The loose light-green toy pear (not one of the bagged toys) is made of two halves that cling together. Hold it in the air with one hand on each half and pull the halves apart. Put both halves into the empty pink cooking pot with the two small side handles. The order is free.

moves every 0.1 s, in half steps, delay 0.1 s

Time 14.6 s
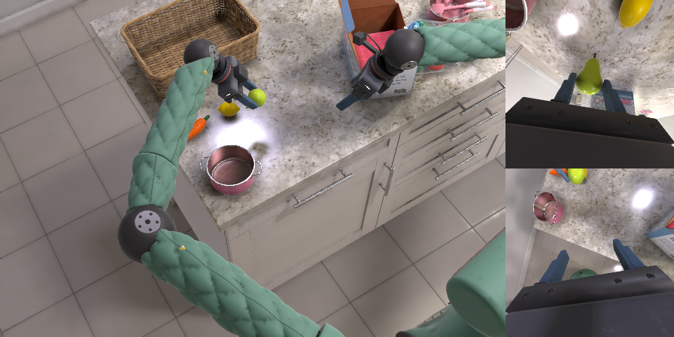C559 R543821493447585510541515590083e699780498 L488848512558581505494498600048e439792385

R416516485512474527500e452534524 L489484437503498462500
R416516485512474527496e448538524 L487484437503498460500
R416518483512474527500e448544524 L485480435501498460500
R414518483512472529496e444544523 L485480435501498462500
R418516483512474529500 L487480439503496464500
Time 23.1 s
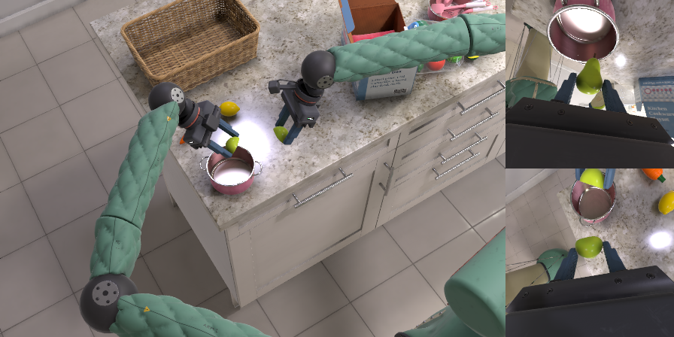C559 R507839477463591480465506593048e653784507 L475846473564576488532488594048e423802353

R508496497 L507506483510522529500
L508506481511524531500
R504498498500500500500 L509506483511524531500
L509506485511522531500
R502498500 L507514487508520527500
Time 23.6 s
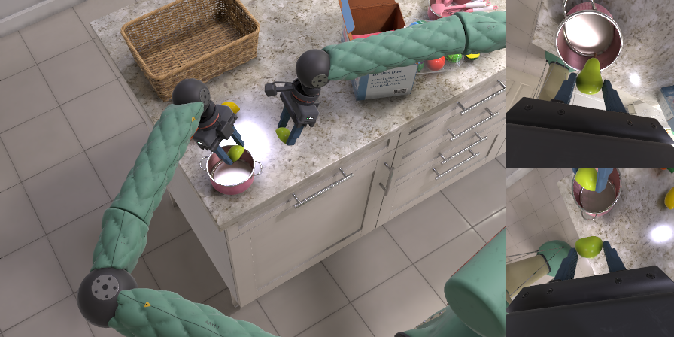C559 R508839477469593480463508593048e650782506 L477849469538591486554491584048e424795354

Re488504501 L505524488508516521500
L503530492505510514500
L502528496502504506500
L504518498
hold
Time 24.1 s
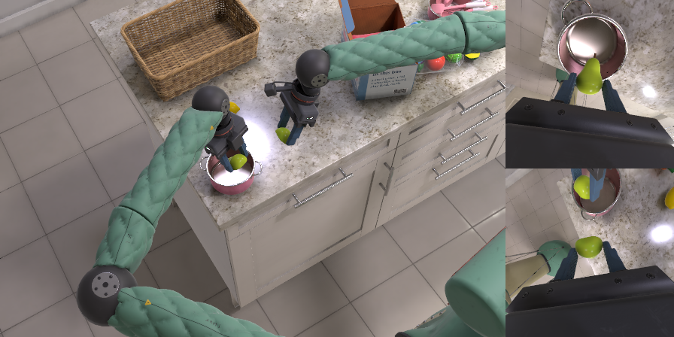C559 R508839477469593480463508593048e650781506 L477855467521597488564496576048e424794354

hold
R504496498
hold
hold
L502508500500500500509
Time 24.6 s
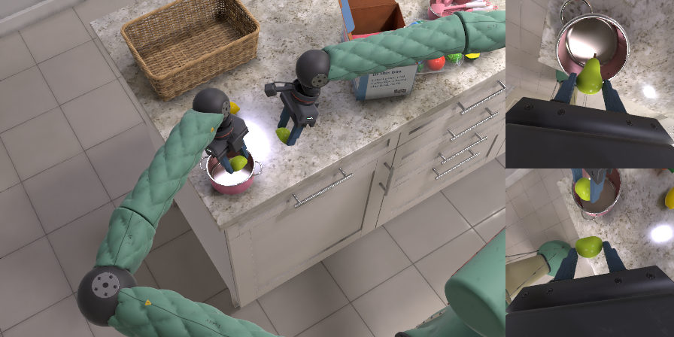C559 R508839477469593480463508593048e650781506 L477856467522597488564495576048e424794354

L502522500
L502540500e503520518
L502552500
L502552498
L504546498
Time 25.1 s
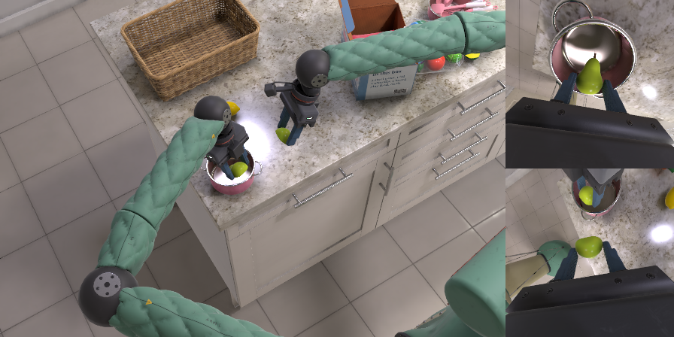C559 R508839477469593480463508593048e650781506 L477866467522597487564496576049e424797355

L504538498
L502530500
L502524500
L502520500500500502510
L502510500500500502506
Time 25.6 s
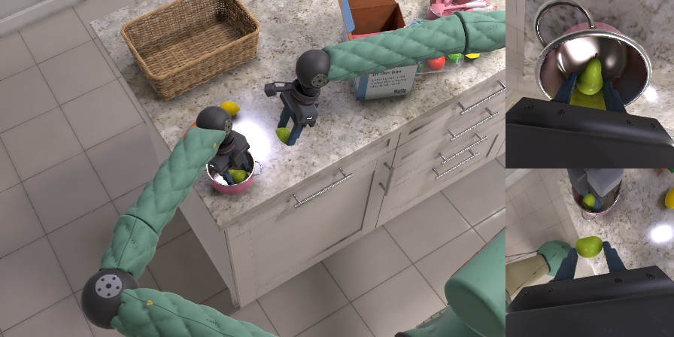C559 R508839477469593480463508593048e650781506 L477875467522597488564495576049e423802355

L502500500500500500500
hold
hold
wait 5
L504480498
L504462498e505488512
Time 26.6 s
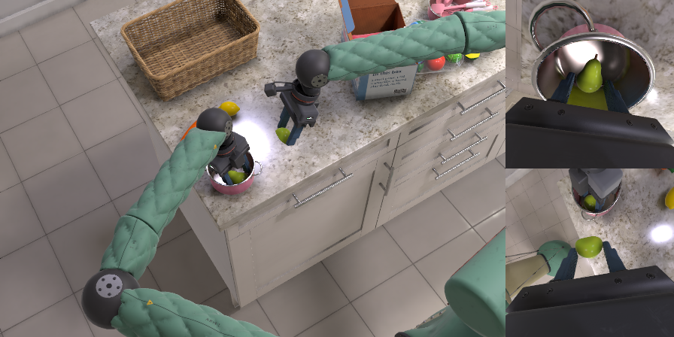C559 R508839477469593480463508593048e650781506 L477876467522597487564496576055e423803355

L502438500e505478508
R502498498 L502422498500500500535e507470509
R490500497 L499406490e504466500
R471504492 L494400476e501464488
R447510486 L478418450
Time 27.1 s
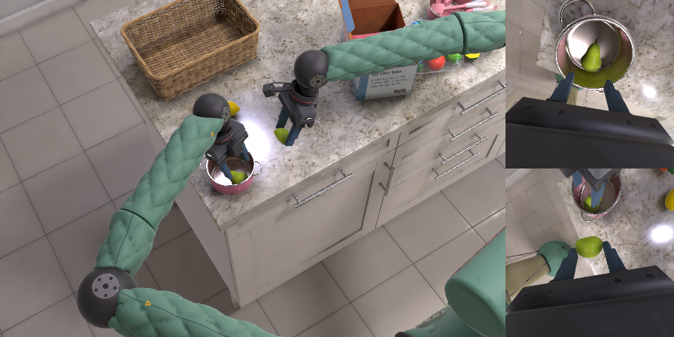C559 R506839477469593480463508593048e649781506 L477858466521597488564495576067e423795353

R426516482 L466442425
R410518479e393516489 L456460407
R402520478502500500500e388512483 L456466407
R398522476e384520479 L461468415
R400524478500500500500e386530477 L470472426
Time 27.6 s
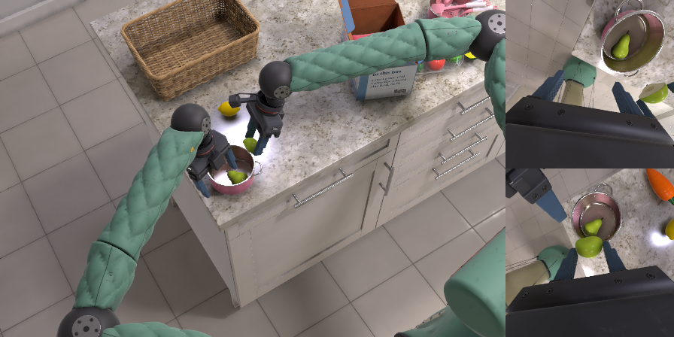C559 R484845472470593480463508592048e629783504 L466845446522597488565495576090e419791333

R418530483e402534478 L480480447
R437536487e420534480 L489486467
R463536493 L497492484
R484530495 L499494492
R500516498
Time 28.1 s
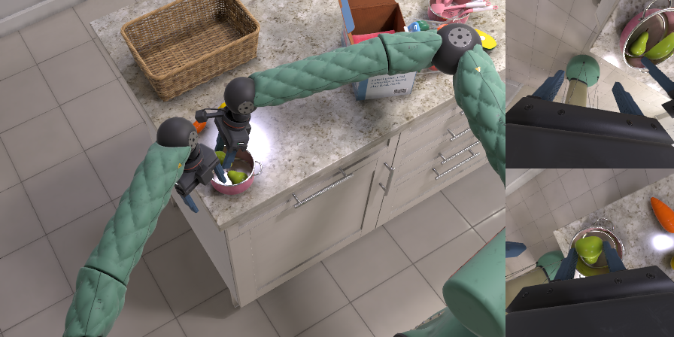C559 R467854469471593480463508592048e609788499 L462842436522597488564495576090e418792320

R504504500 L504496500
hold
hold
L502498498
R504496500
hold
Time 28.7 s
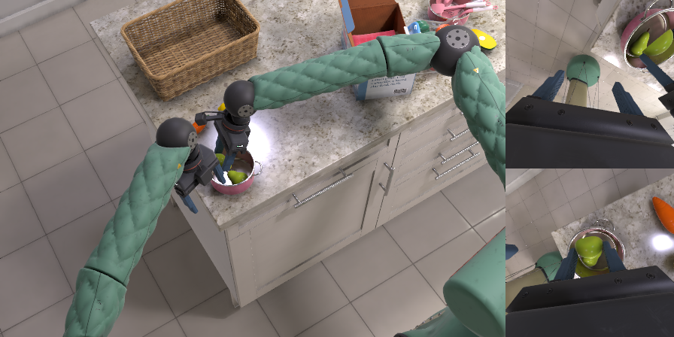C559 R467856469470593480463508593048e608789500 L461842435522597487564496576090e417792320

R504494502 L504496500
hold
L504496500
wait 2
R504508498500500500509
R502522498
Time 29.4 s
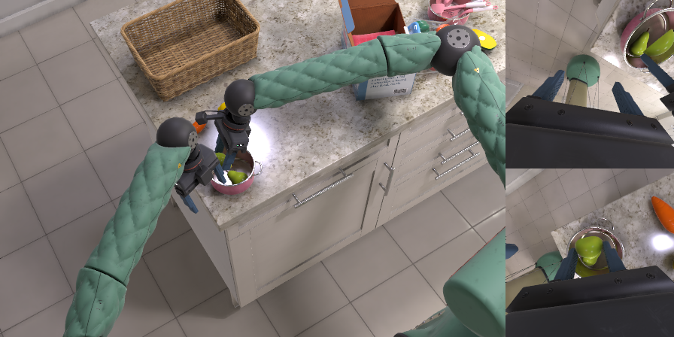C559 R467855469470593480463508592048e608789500 L462842435522597487565496576090e417792320

R502542498e484532499
R502552498e482538499
R502552498e482540499
R502548500e484540499
R504538500500500500509e482532497
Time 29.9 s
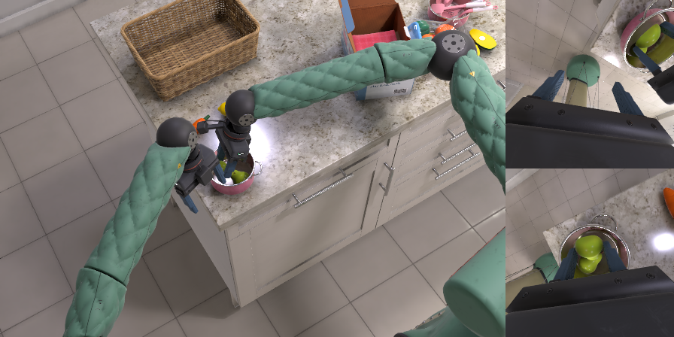C559 R467866469470593480463508592049e607794500 L462842435522597487564496576090e417792320

R504530498
R504522498
R504520500500500502510
R502512500500500500505
hold
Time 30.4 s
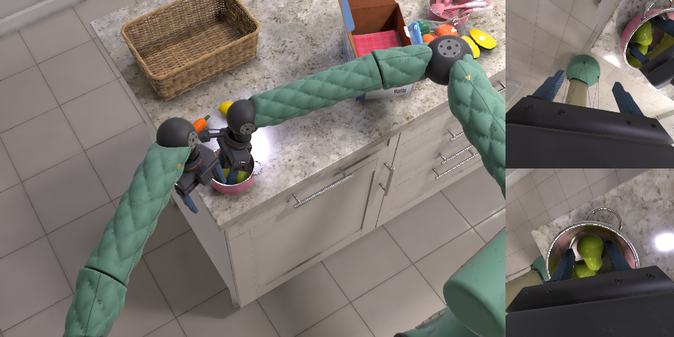C559 R467874469470593480463508592058e606799500 L462842435522597487564496576090e417792320

hold
hold
hold
R504496500
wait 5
R502496498
hold
hold
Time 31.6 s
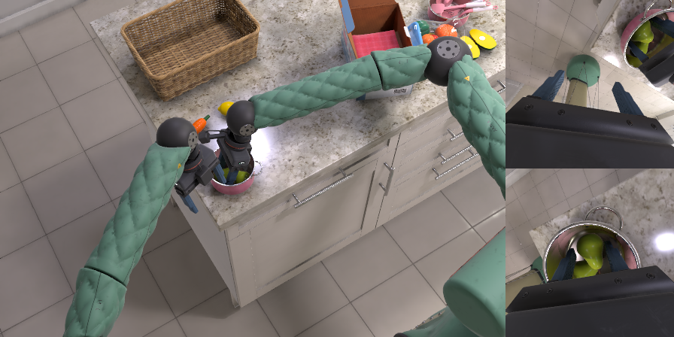C559 R467875469471593480463509592053e606799500 L462842435522597487564496576090e417792320

R502498498
hold
R502494498
R504480500
R504464500
R504440500e494478495
R504418498500500502537
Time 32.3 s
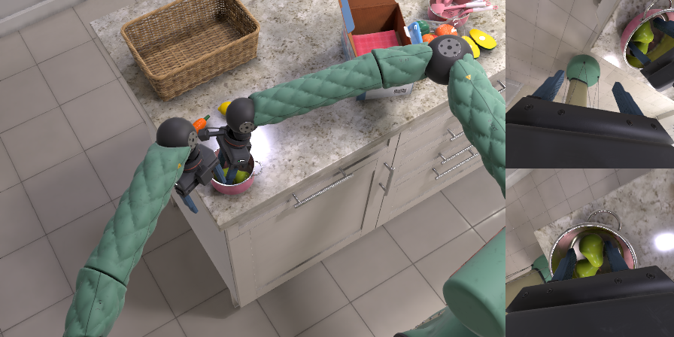C559 R467871468471593480463509592053e606798500 L462842435522597487565496576090e417792320

R508400497
R518392495e508460495
R536394493e520454498
R551400488e532454501
R557412487
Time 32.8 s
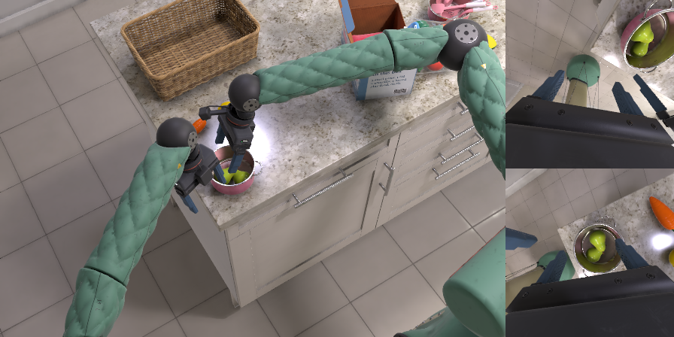C559 R471846467470593480463508593090e611785500 L462842435522597487565495576090e417792320

R551426488
R539446491
R526466494
R514482495
hold
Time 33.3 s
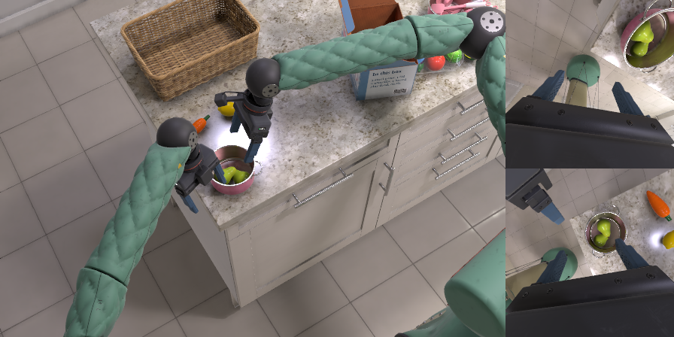C559 R481832465470593480463508592090e621777501 L462842435522597487564496576090e417792320

hold
hold
hold
hold
hold
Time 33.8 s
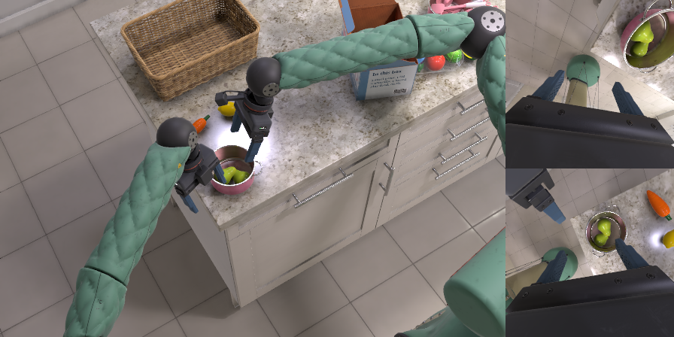C559 R481832465470593480463508592090e622776501 L462842435522597487565496576090e417792320

hold
hold
hold
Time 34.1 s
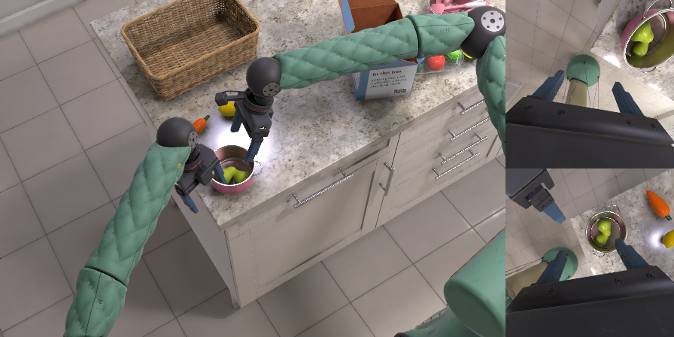C559 R481832465470593480463508592090e622776501 L462842435522597487565496576090e417792320

R504496500
done
